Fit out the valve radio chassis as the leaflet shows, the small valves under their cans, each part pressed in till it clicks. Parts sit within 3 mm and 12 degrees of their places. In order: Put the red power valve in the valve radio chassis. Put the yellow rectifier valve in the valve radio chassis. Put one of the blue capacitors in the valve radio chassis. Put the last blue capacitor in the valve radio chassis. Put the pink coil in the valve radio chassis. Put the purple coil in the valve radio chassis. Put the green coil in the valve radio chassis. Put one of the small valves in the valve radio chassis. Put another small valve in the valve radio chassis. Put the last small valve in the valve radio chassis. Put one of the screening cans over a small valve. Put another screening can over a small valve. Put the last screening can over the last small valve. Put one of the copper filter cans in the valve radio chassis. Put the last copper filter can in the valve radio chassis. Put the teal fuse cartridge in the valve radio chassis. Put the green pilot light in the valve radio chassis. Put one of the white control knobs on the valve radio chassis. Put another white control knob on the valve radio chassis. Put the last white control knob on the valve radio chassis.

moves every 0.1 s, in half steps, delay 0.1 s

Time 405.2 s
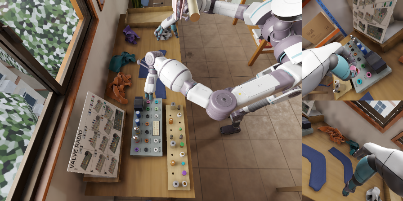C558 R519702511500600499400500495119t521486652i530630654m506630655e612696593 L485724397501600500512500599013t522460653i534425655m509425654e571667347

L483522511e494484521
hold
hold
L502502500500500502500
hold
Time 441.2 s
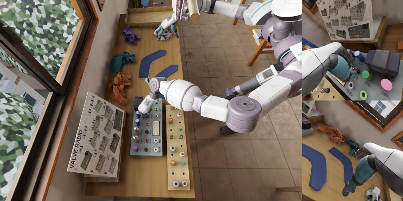C558 R519702510500600499400500495119t521486652i530630654m506630655e612696593 L479740371503600501567497574013t521461653i535426655m508427655e584652324

L543464461500508500500t500505500i499493499m500493499
Re500502500 L564470441500512502500t500504500i499495500m500494500e565480425
L582482424500516502500t500503501i500496501e587484407
L594490413500520502500t500500501e607494398
L597496408500522502500m501500500e622506394
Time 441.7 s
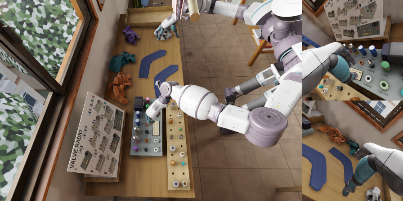C558 R519702510500600499400500495119t521486652i530630654m506630655e612696593 L494733357502600500574499567028t521467653i534418655m508418655e598647308

L596500413502520502500t500499500e625518404
L584506423502516500500e613520423
L571516436500512500500e594520443
L547524456500508500500
L526530474
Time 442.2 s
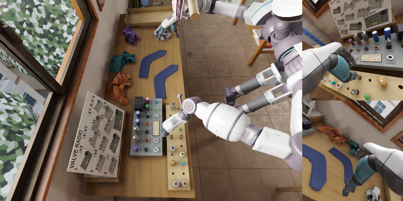C558 R519702510500600499400500495119t521486652i530630654m506630655e612696593 L516735338499600500584501555027t521466653i534418655m509418654e627651286

L509522489
hold
L500500500
hold
hold
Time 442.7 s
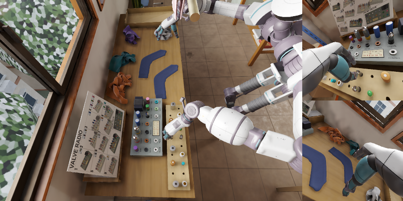C558 R519702510500600499400500495119t521486652i530630654m506630655e612696593 L518738336500600500584500554027t521466653i534418655m509418654e632653284

hold
L500516500
L500530502
L502544502
L502546500t500498500i500502500m500502500e488510503
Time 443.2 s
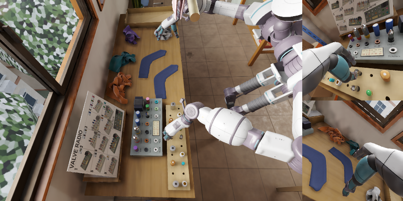C558 R519702510500600499400500495119t521486652i530630654m506630655e612696593 L518742336500600500584500554027t521466653i534418655m509418654e631654284

L500542500t500495500i500505500m500505500e486506507
L498532500t500495500i500506500m500505500
L500518502t500495500i500506500m500505500
L502508502t500495500i500506500m500505500
Lt500495500i500506500m500505500
